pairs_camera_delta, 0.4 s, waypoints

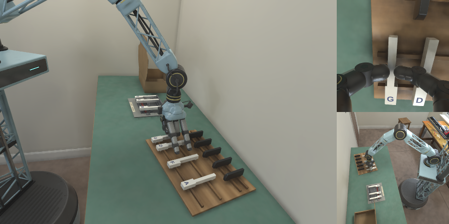R 4 104 907, -9 87 48, 45 46 -76, 5, tips 0 -17 158, 30 121 160, 0 11 161, -30 124 157. Base. Camera 555, 10 -88 -47

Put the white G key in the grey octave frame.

position x=+1 y=-13 z=-7 grip=-5 thumb thumb_x=+0 thumb_y=+8 thumb_z=-4 index index_x=+0 index_y=-11 index_z=+8 middle middle_x=+0 middle_y=-12 middle_z=-7 ring ring_x=+0 ring_y=-13 ring_z=+10 | base forward=+0 left=+0 turn_left=+0.0
